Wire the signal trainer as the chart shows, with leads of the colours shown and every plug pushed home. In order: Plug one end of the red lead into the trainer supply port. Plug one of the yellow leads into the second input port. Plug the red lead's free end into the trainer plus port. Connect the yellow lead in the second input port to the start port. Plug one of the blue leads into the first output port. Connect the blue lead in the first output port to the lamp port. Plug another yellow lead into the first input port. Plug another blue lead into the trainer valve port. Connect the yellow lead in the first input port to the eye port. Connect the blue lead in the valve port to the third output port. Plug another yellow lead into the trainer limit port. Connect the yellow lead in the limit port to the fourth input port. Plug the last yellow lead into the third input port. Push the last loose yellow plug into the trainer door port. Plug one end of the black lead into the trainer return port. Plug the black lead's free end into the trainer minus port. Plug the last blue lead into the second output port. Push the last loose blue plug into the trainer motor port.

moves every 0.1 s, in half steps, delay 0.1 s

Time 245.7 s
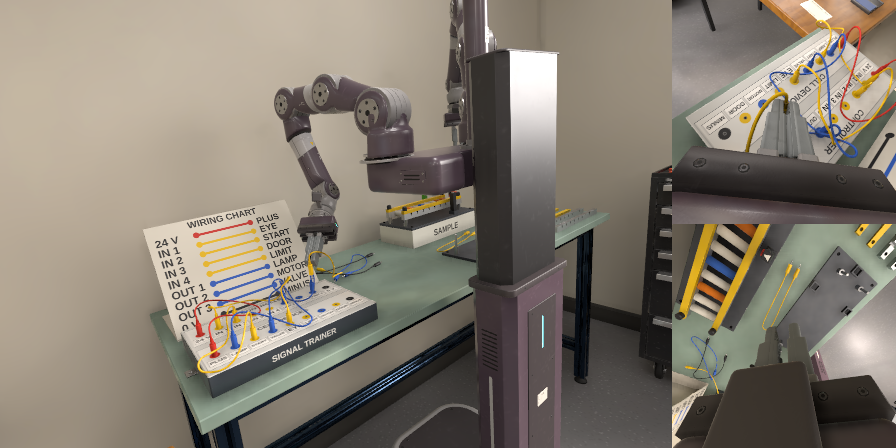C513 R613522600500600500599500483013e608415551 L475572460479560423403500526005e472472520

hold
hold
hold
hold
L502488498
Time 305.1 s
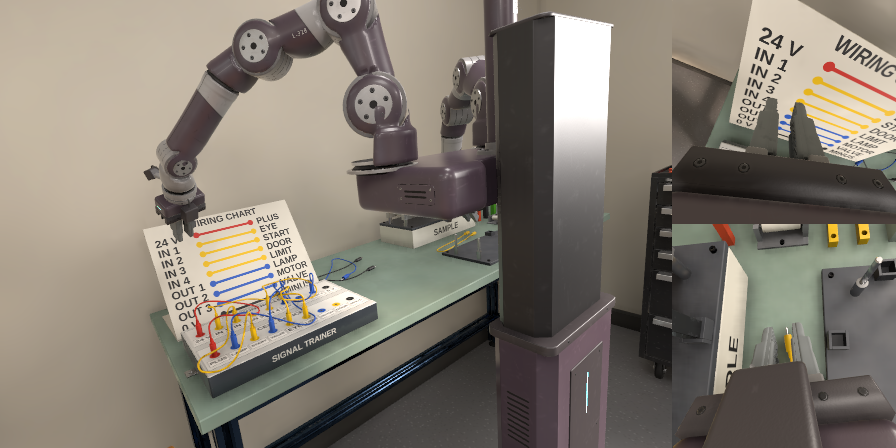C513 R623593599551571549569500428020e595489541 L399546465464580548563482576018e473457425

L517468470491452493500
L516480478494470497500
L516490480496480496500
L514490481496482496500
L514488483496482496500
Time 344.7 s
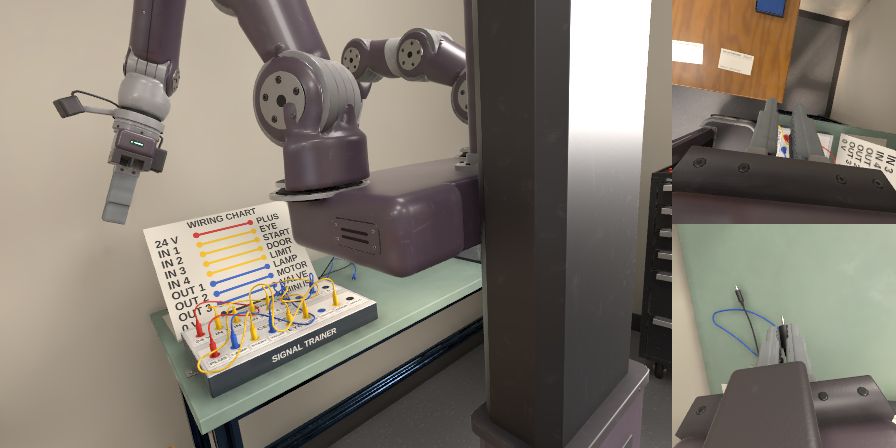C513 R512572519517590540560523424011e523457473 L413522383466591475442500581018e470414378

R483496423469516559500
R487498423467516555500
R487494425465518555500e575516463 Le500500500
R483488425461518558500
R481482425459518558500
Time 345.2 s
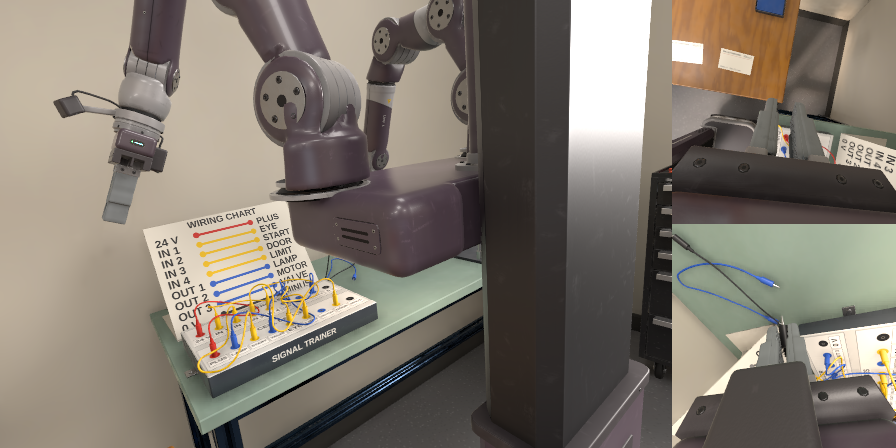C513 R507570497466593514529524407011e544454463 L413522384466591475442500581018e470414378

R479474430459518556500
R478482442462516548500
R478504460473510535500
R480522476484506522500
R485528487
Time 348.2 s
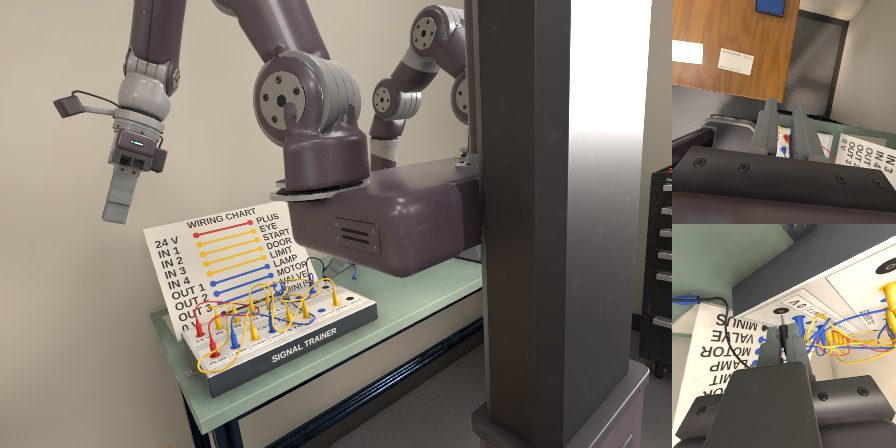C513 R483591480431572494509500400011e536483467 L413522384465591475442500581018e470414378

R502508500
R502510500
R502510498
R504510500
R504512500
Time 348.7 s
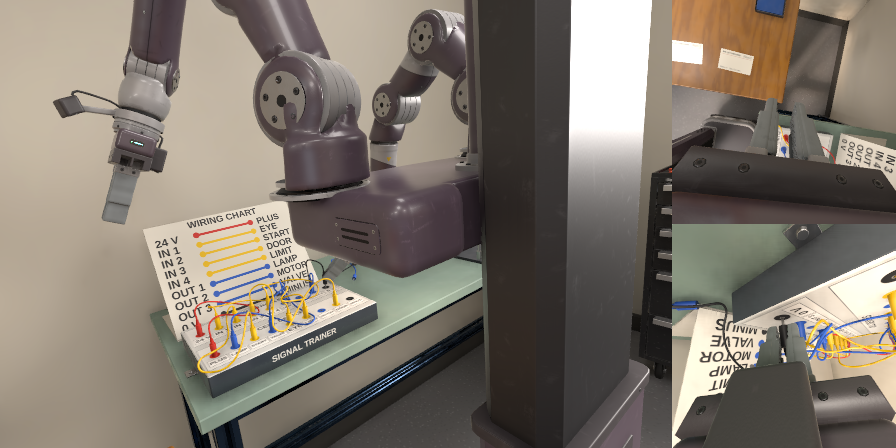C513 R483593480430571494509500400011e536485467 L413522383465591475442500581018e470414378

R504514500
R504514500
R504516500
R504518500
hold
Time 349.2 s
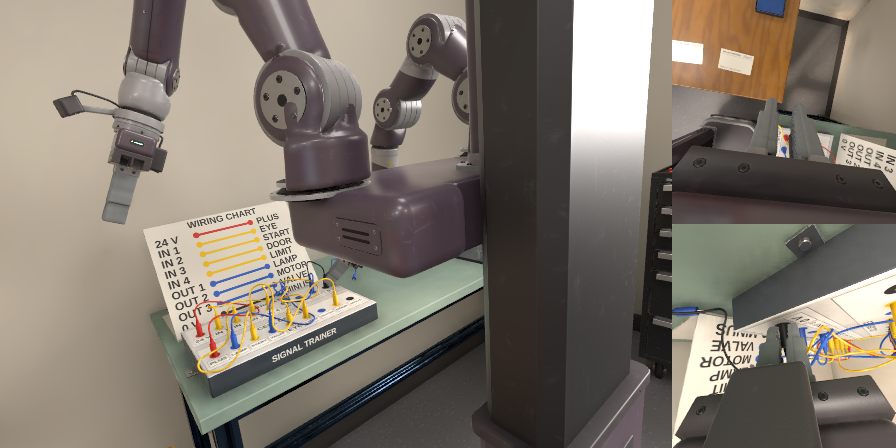C513 R483595480430571494509500400011e536488468 L413522383465591475442500582018e470414379

R504508498
R504506498
R504504500
R504502500
hold
hold
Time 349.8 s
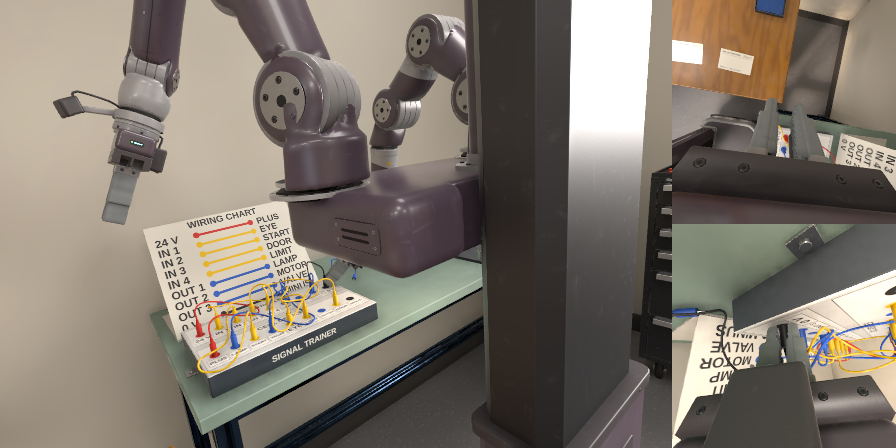C513 R483595480430571493509500400011e536488468 L413522383466591475442500581018e470414379

R502498500500500500500
hold
hold
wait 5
R502498498500500500510
R502498498500500500507
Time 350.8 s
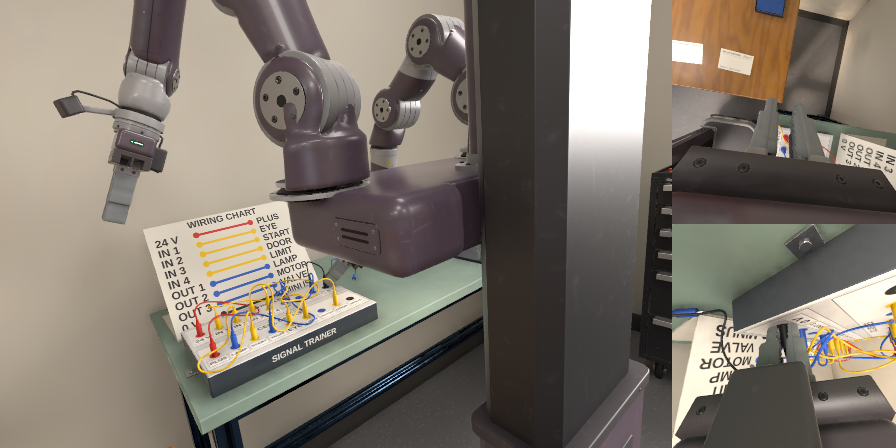C513 R483595480430571493510500400011e536488468 L413522384465591475442500581018e470414378

hold
R502498500
R504498500
R510490499
R516480501502502498500
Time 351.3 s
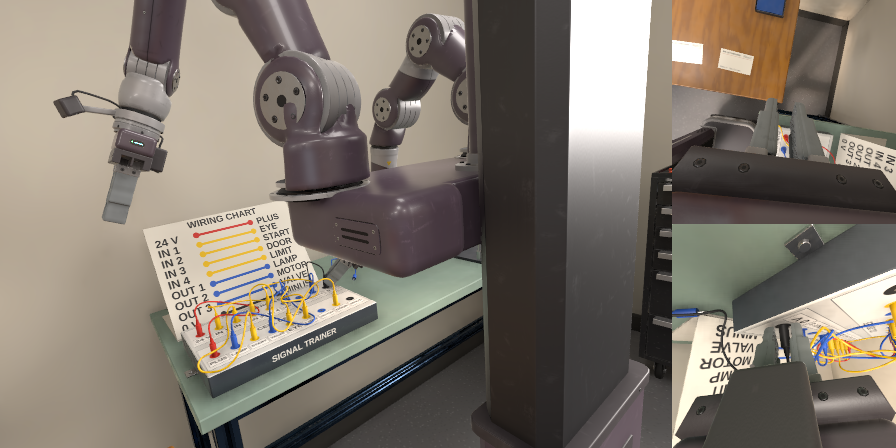C513 R483595479430571493510500400018e536487468 L413522384465591475442500581018e470414378

R526458502
R534438501500500500503
R534426503500498498500
R533424507503496492500
R534436519512490479500
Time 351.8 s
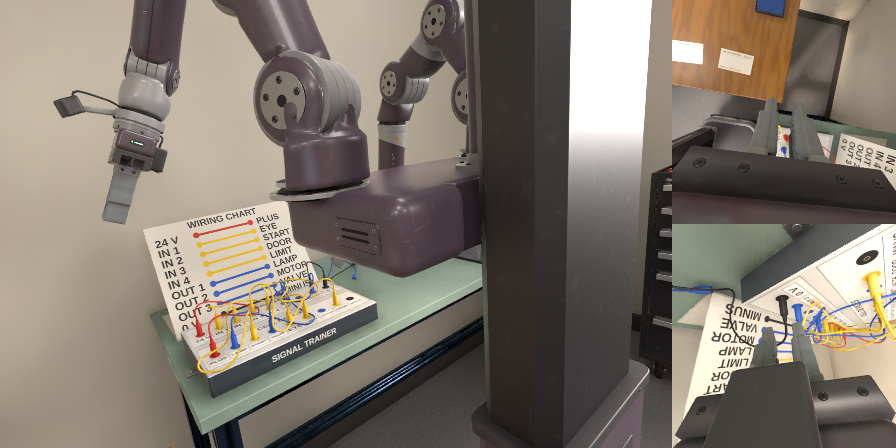C513 R490580481432573495509501400021e541474467 L413522384466591475442500581018e470414378

R535452533523484464500
R537472547530478451500
R537488553533474445500
R531496547528480453500
R521498534521486466500
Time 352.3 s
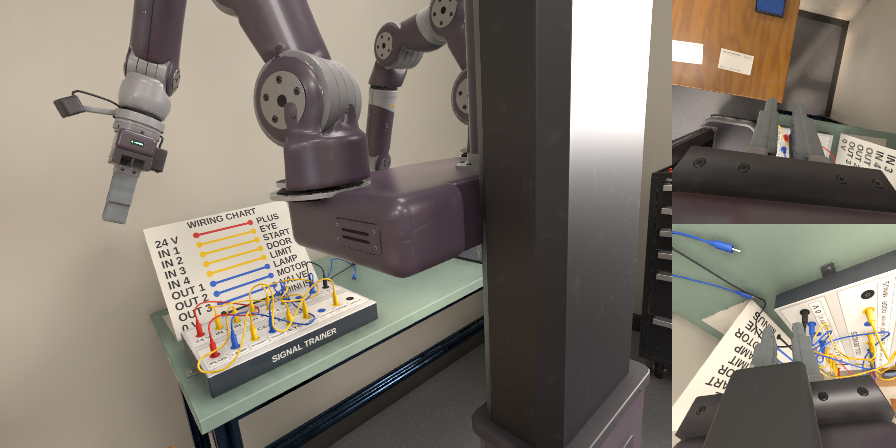C513 R500572492463593505530517406021e540456465 L413522384465591475442500582018e470414379

R518500524517488472500
R518500522516488474500
R516498525514490475500
R512498523512490479500
R512502517510492483500
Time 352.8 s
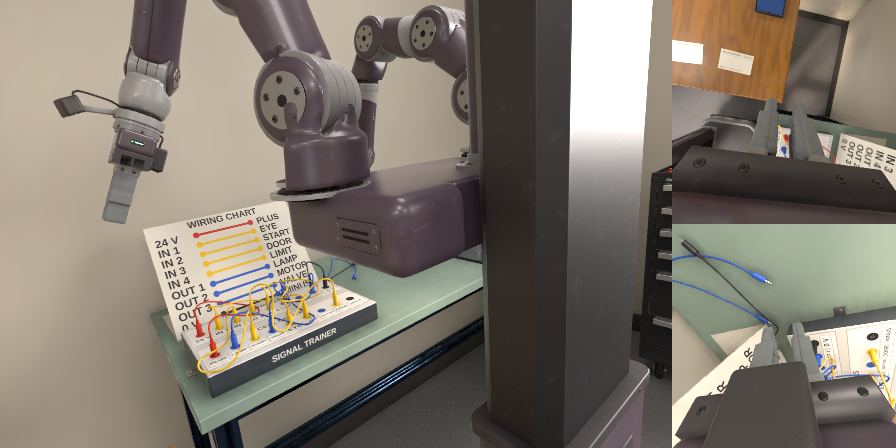C513 R504571499485598516545521413021e530449471 L413522383465591475442500582018e470414378

R511502515511494485500
R511502511509494485500
R511500511507494485500
R513498513507494485500
R511498515507494485500
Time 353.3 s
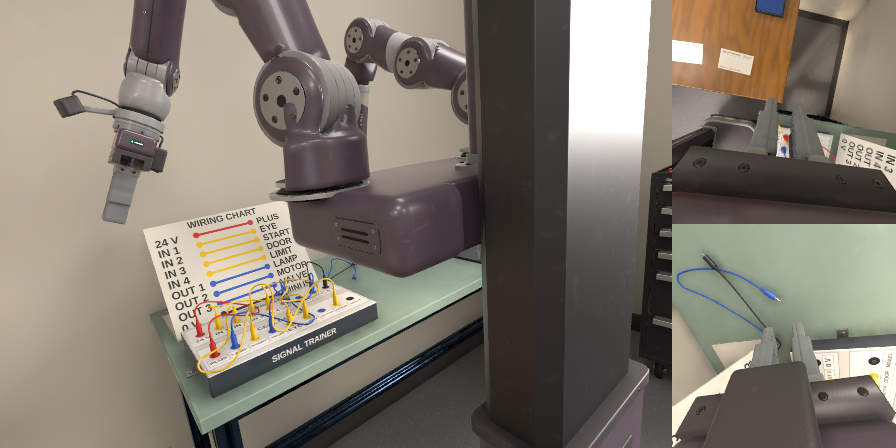C513 R507571503497597523553521418021e524449473 L413522383465591475442500581018e470414378

R512500519510492481500
R523502534519484464500
R531502547524480452500
R526500540520484458500
R519500526515488470500
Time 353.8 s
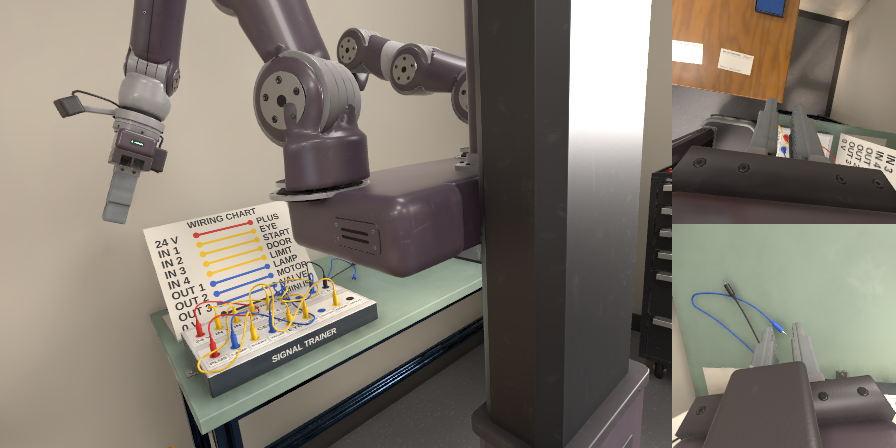C513 R513572513524589538569512429021e518456472 L413522384465591475442500582018e470414378

R511498513
R504498504504498496500
hold
hold
B501500500
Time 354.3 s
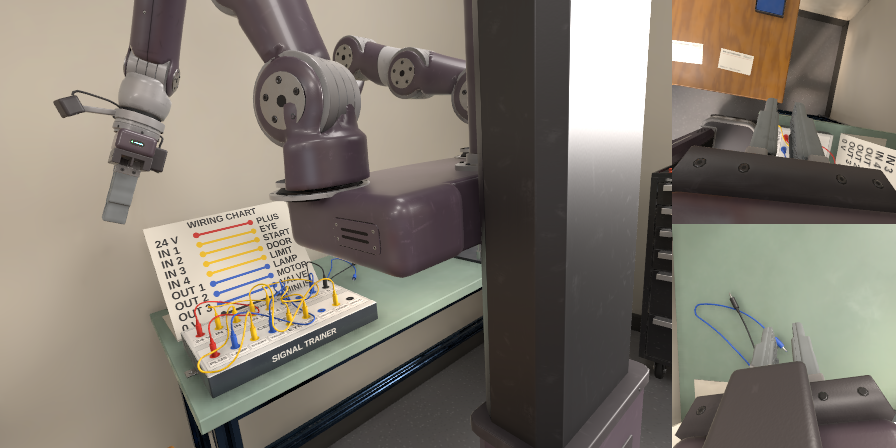C513 R514572514528586542572510431021e517458471 L413522384465591475442500581018e470414378

B509497500
B522492500
B535487500
B544484500
B550482500
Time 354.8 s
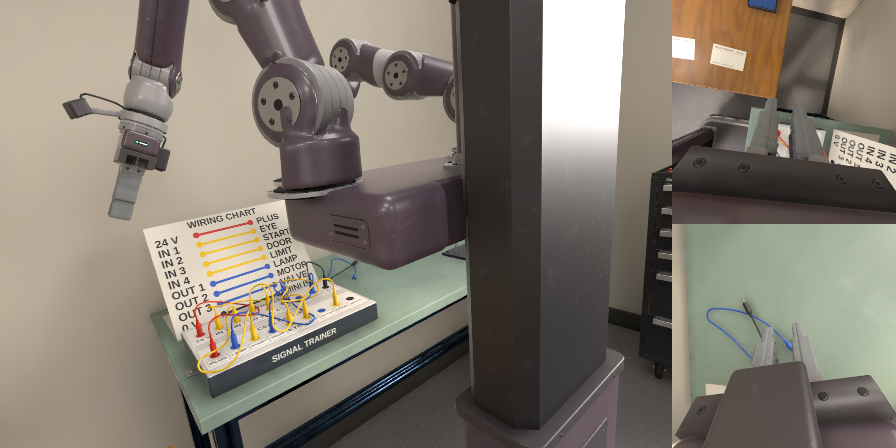C513 R511571524528586543572511432021e514458480 L410521393465591476442500582018e468414387

B551481500
B546483500
B537487501
B525491500
hold
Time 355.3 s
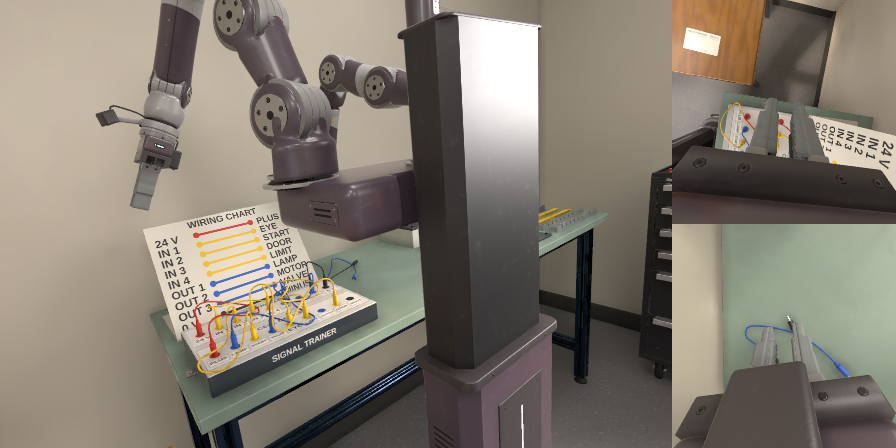C513 R503572552528586542572510431021e507457508 L403522421466590475442501581018e461414414

hold
hold
hold
hold
R501504506500500500500
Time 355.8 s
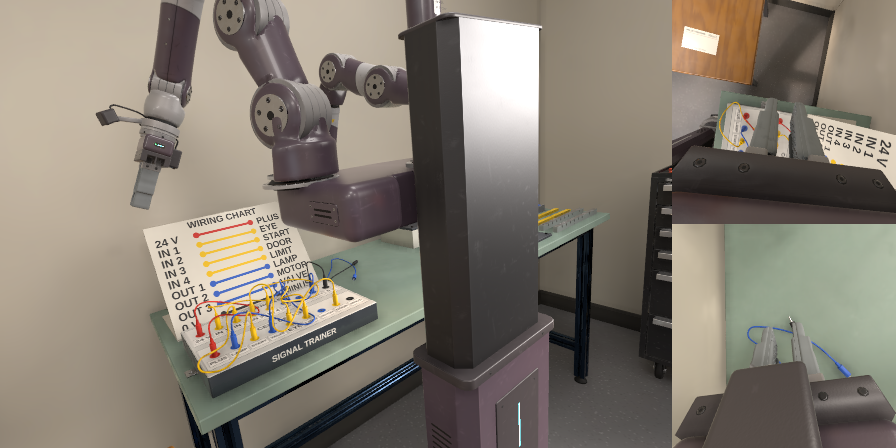C513 R504572551528586543572510431021e507458508 L403522420465591475442500581018e460414415

hold
hold
hold
hold
R507510507503498494500
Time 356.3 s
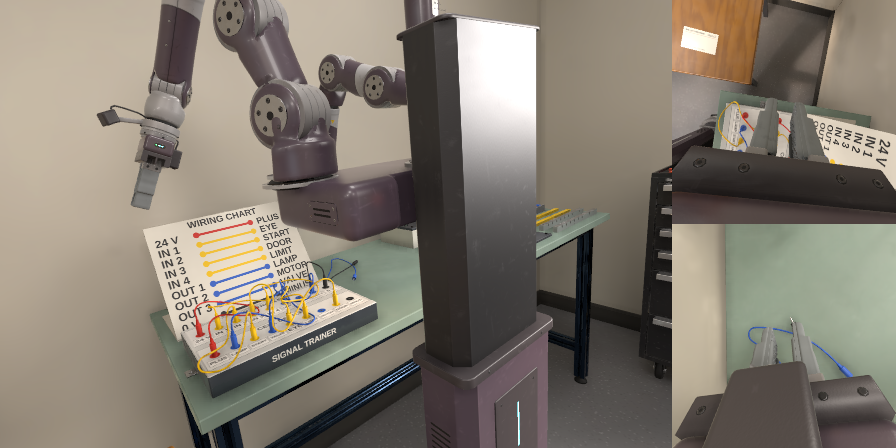C513 R504572551528586543572511432021e507458508 L403522420465591475442500581018e460414415

R510524519507496485500
R517542529510492477500
R519558532514490473500
R517568527512492477500
R512568517509494485500
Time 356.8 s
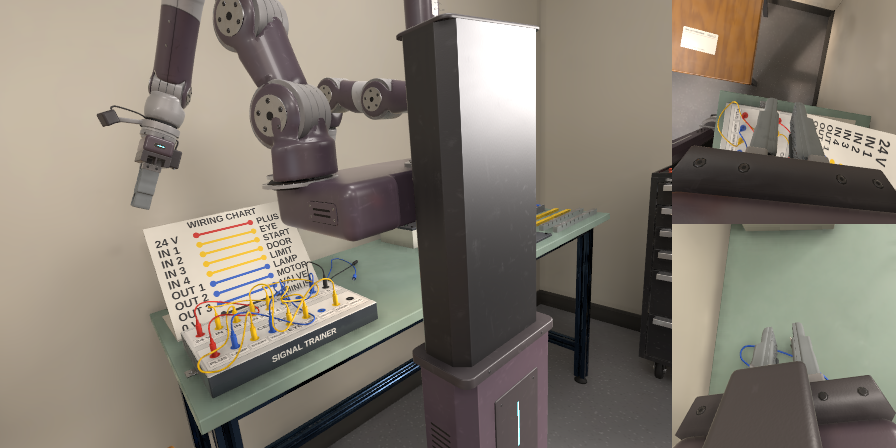C513 R507585558541575551577501436021e502476511 L403522420465591475442500582018e460414415

R507552507505496493500
R502532502
hold
R502502500
hold
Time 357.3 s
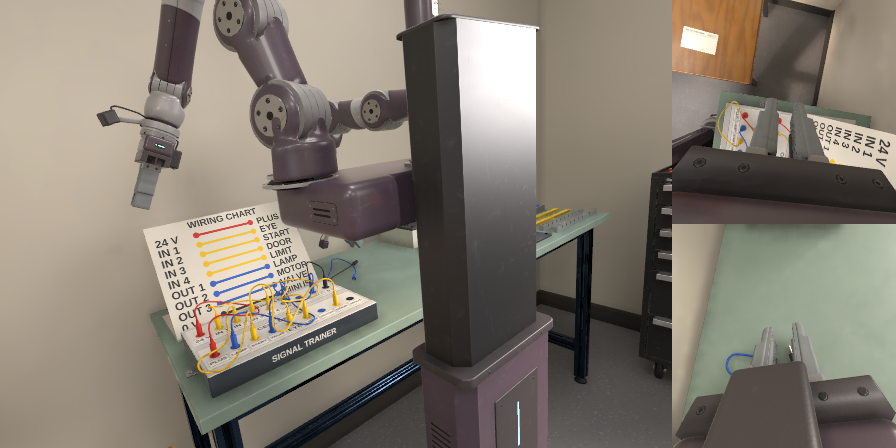C513 R508593559543573554578500438021e501485512 L403522420465591475442500581018e460414415

hold
R499506492502492498500
R495514484506484495500
R492522477508476495500
R493528472510472495500
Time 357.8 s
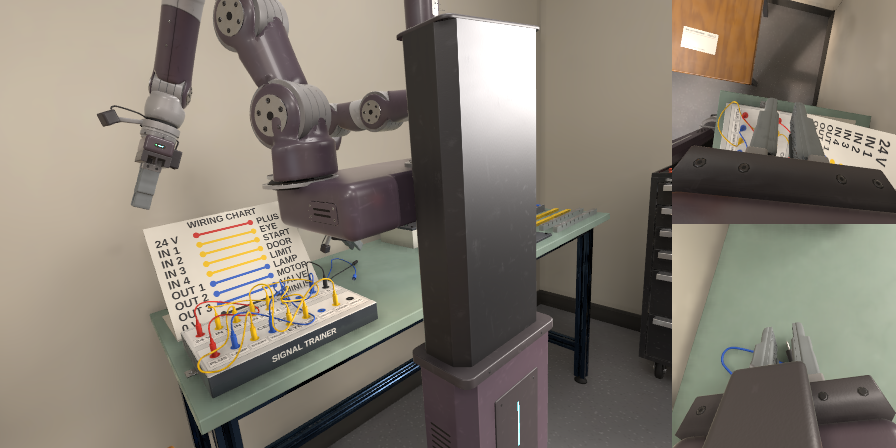C513 R507596556538570560585500447021e499488509 L403522420465591475442500581018e460414415

R494532474508476495500
R494532482506482497500
R497528492
R502526496
R504520500
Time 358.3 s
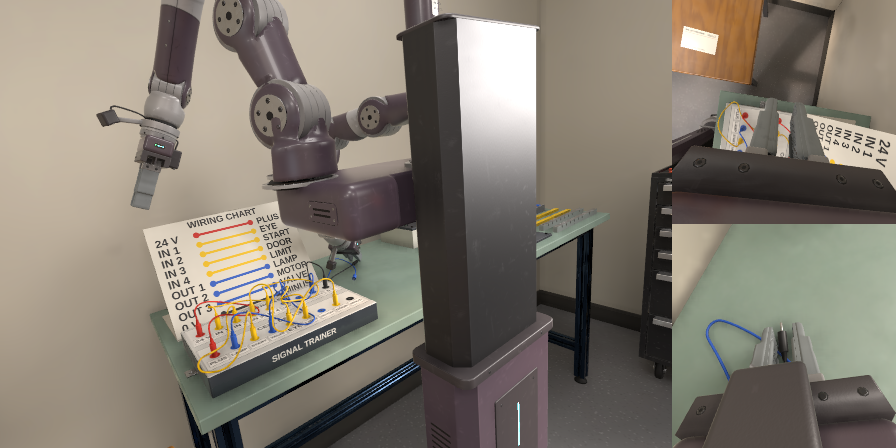C513 R505604553531566568591500458021e496497506 L403522420465591475442500581018e460414415

R502514500
R502506500
hold
R502504500
hold
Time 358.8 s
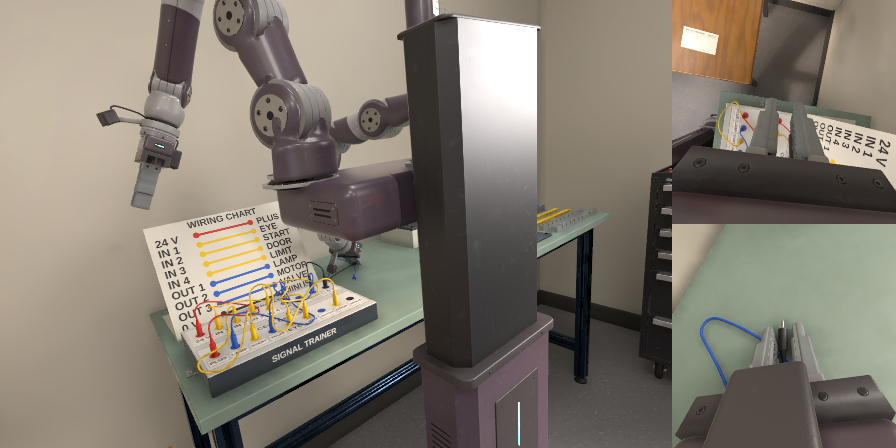C513 R505606553531566569591501458020e497499506 L403522420465591475442500581018e460414415

hold
R502504500498500500500
R502502500494506503500
R500500500488514505500
R500498502486516505500
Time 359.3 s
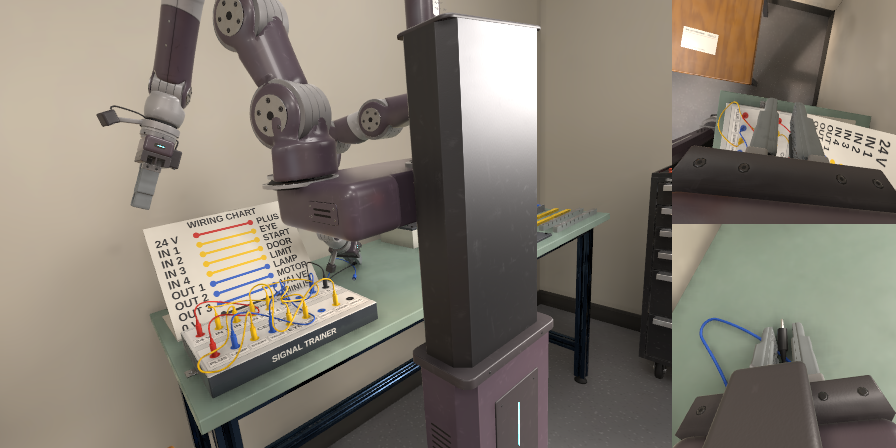C513 R505606553533569565589500454020e497498506 L403522420465591475442500581018e460414415

R500496504488514505500
R500496502494510505500
hold
hold
R502500500
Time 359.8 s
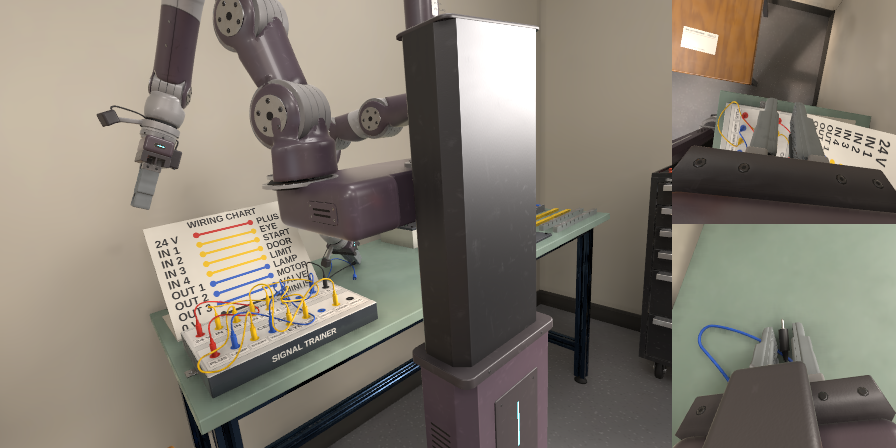C513 R505605553536573559585500447021e498496508 L403522420465591475442500581018e460414415

R502502500
R504504500
R504504498500500500479
hold
hold
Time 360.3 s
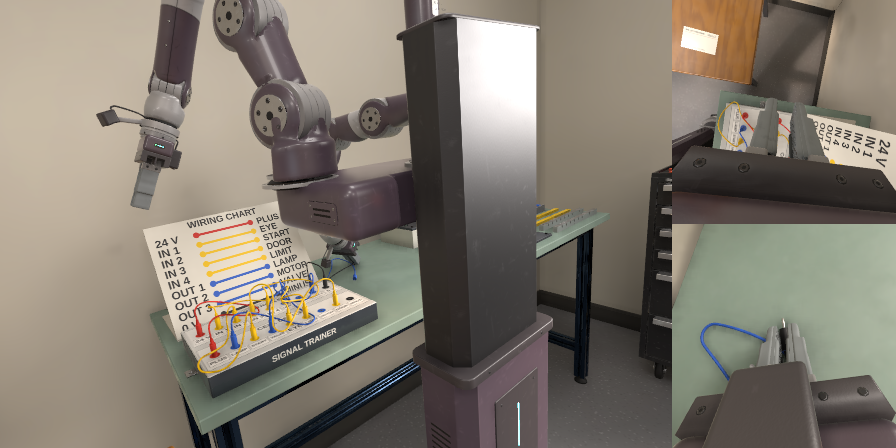C513 R505606553536572559585501447011e498496508 L403522420465591475442500581018e460414415

hold
R504502498
R506490495
R507472493
R509446489
R512426483
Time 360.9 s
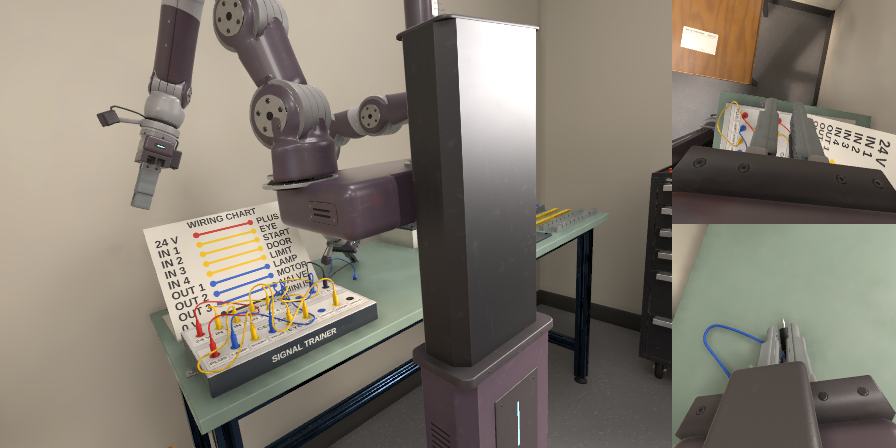C513 R505602552536573559585500448011e498493508 L403522420465591475442500581018e460414415

R518418474
R525416468
R531414463
R532416459
R530422455496502500500
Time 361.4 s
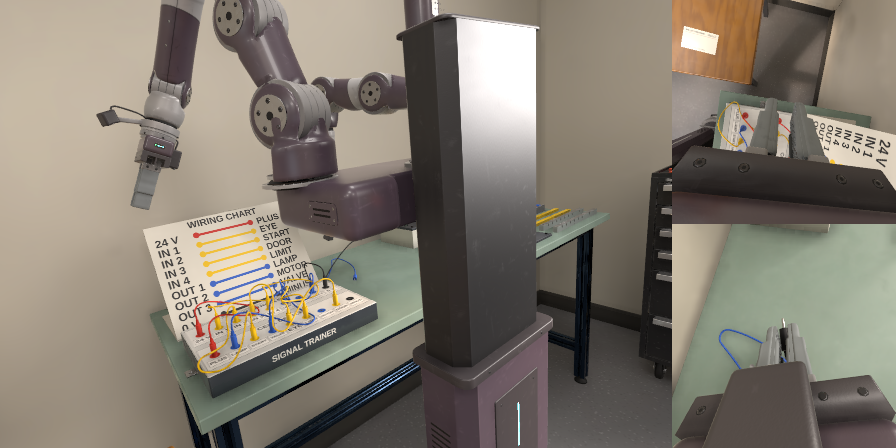C513 R511577543535573559586501448011e499466503 L403522420466591475442500581018e460414415

R525432449488502505500
R516454434473502515500
R506476415456502526500
R499492400443502537500
R496500396437502540500
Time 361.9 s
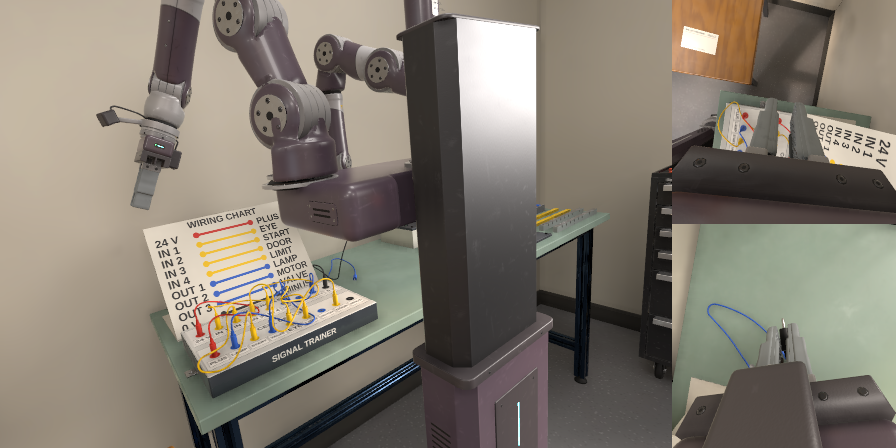C513 R514567526523589540585501447011e505448498 L403522420466591475442500581018e460414415

R498500410445502533500
R497498430456502526500
R498496440462502524500
R500496438464502523500
R500494414451500531500
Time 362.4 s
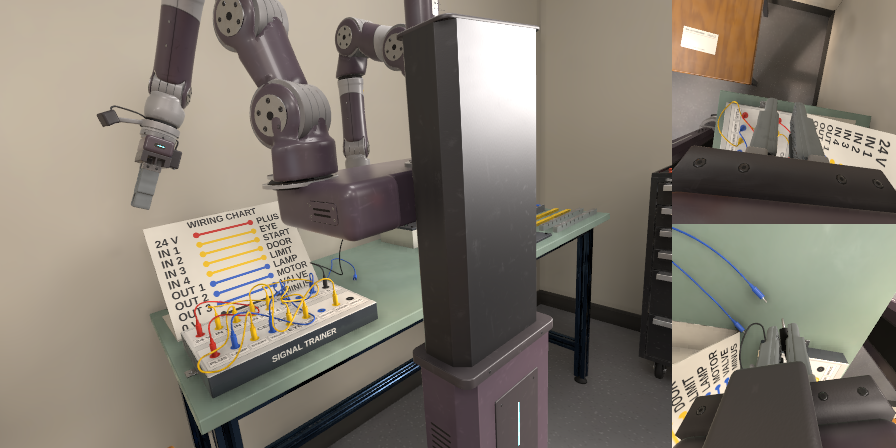C513 R512567506497600499583501445011e520440499 L403522420466591475442500581018e460414415

R496492388436500542500e572534497 Le500500500
R489490386432502547500
R488492397438502544500
R486508419453502533500
R485526443470502521500
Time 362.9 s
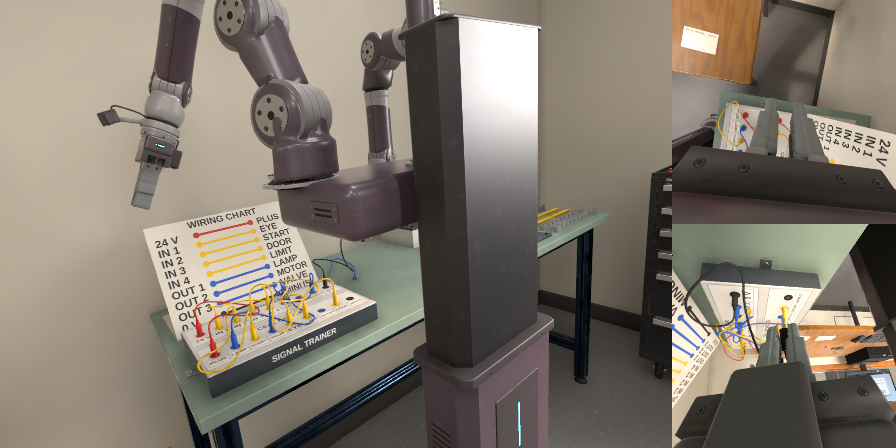C513 R510566478465579449582500443011e535450500 L403522420465591475442500581018e460414415

R488532463485502511500
R494528480
R497516492
hold
hold
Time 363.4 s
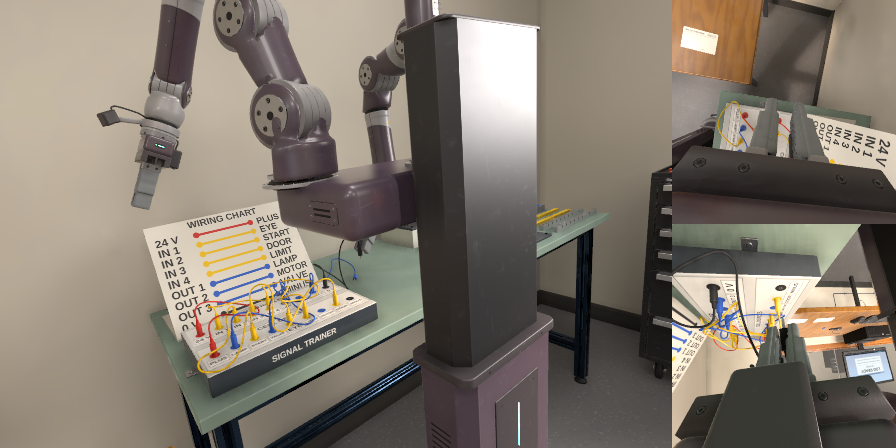C513 R508573471460571442582500443011e533462504 L403522420465591475442500581018e460414415

hold
hold
hold
R502500496
R495508488
R488518481498500502500
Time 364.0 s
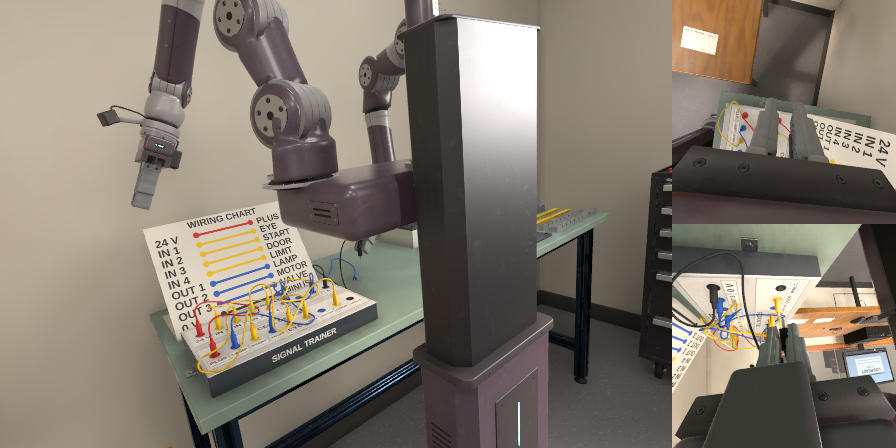C513 R507573471460571442582500443011e532463504 L403522420465591475442500581018e460414415

R481528472
R475536464498500502500
R472540460498500502500
R472540458496500504500
R479538466
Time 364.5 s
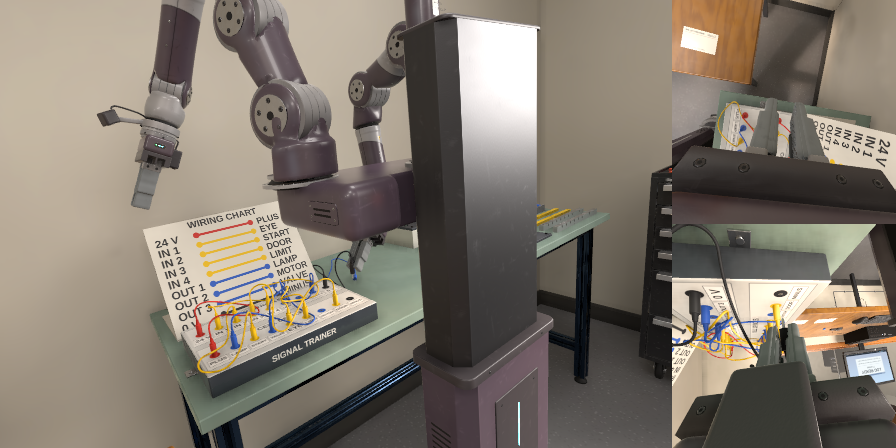C513 R500583461459569440582499443011e523474499 L403522420465591475442500581018e460414415

R488534479
R495526490
R500518496
hold
R504502500
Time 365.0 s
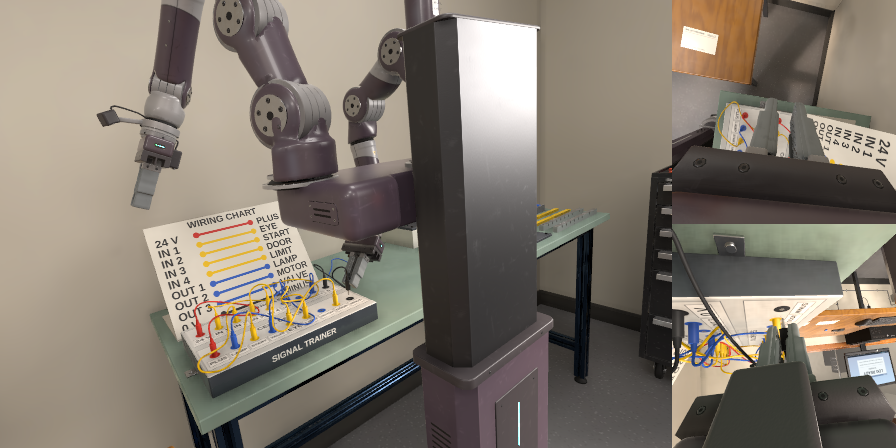C513 R498590458458568440582500443011e520481497 L403522420465591475442500581018e460414415

hold
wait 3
R502502498
R502506500
R502508500
R504510500
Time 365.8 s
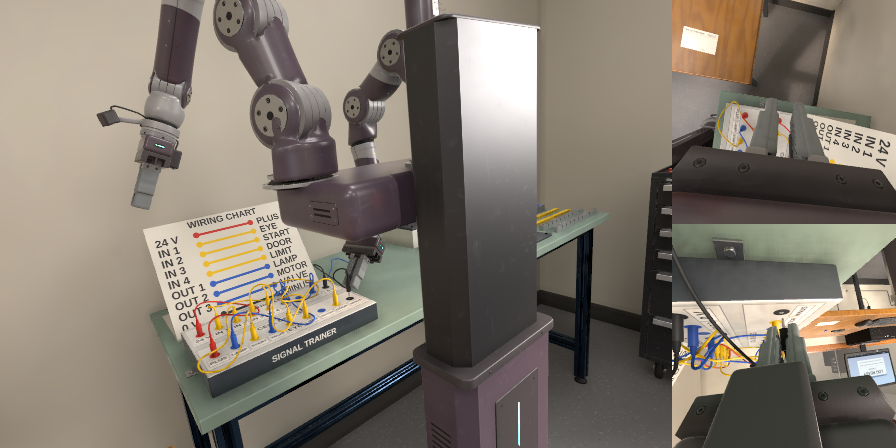C513 R498591459458568440582500443011e520483497 L403522420465591475442500581018e460414415

R504510500
R502510500
R502510500
R502512498
R502514498
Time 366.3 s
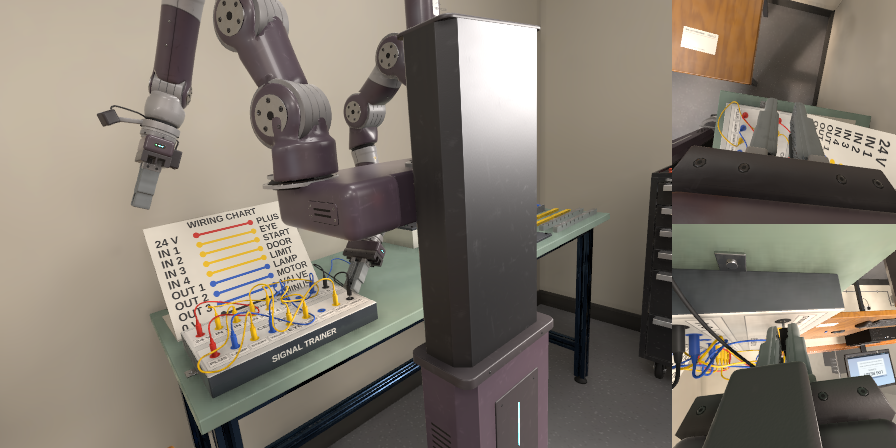C513 R499594459458568440582500443011e520486498 L403522420465591475442500581018e460414415

R502512498
R502514498
R502516498
R502516498
R502500500500500500500
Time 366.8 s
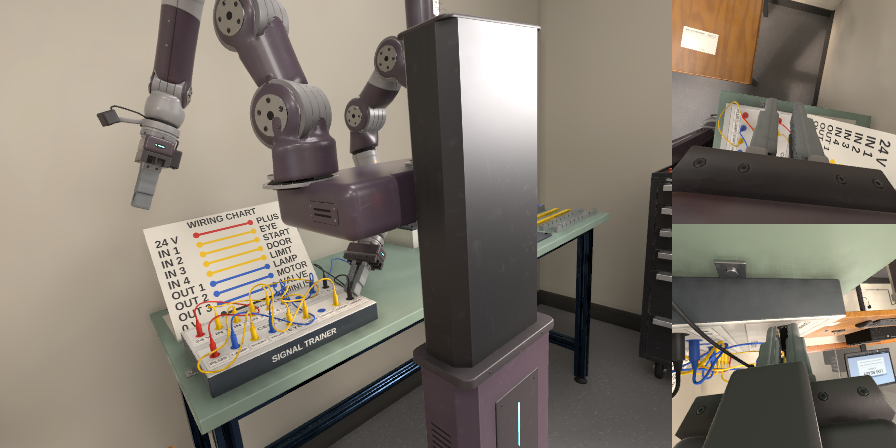C513 R499595459458567439582500443011e520487498 L403522420465591475442500581018e460414415

hold
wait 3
R500498500
R500498500500500502510
R500498500500500502507
hold
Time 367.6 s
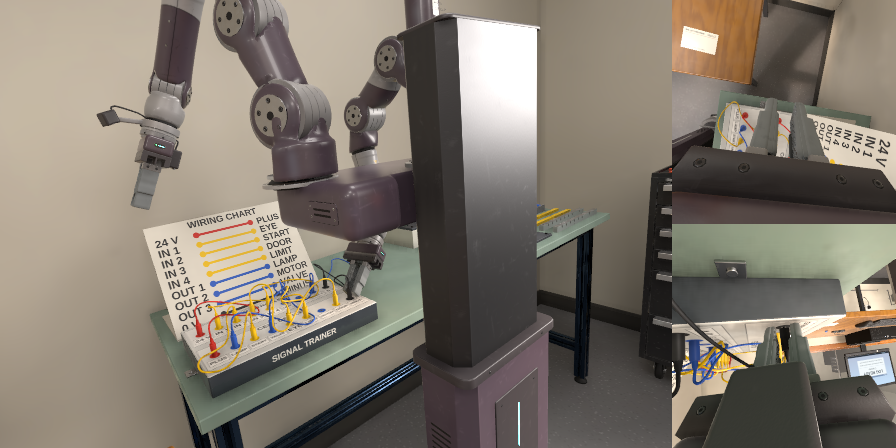C513 R498595459458567439582500443021e520487498 L403522420465591475442500581018e460414415

hold
R502498498
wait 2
R502496496
R501494492
hold
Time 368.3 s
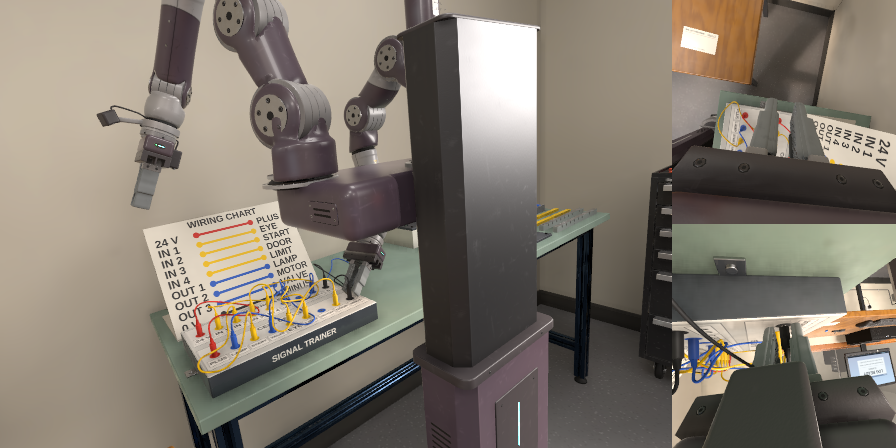C513 R498594458457567439582500443018e520487498 L403522420465591475442500581018e460414415

hold
hold
R502498500500500500482
hold
hold
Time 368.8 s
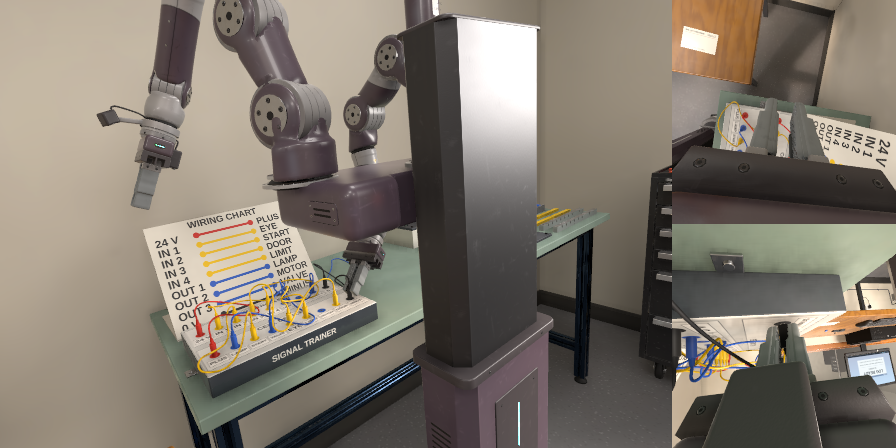C513 R498594458458567439582500443011e520486497 L403522420465591475442500581018e460414415

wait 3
R504500498
R504504498
R504506498
R504510498
R504512498
R506512497
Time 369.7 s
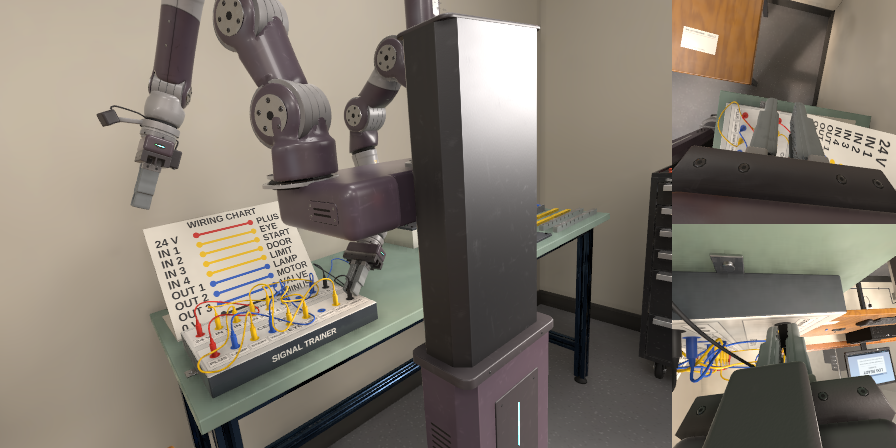C513 R498595458457566439582501443011e520487498 L403522420465591475442500581018e460414415

hold
R504512500
hold
R502512498
hold
